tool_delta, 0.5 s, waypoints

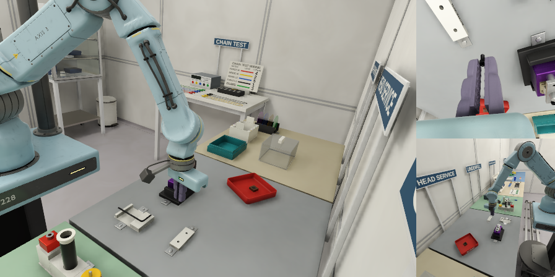R -36 398 541, 1 100 0, -77 1 64, 6. Camera 498, 4 39 92, 99 -10 0

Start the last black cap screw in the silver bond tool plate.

R456554474499500378494
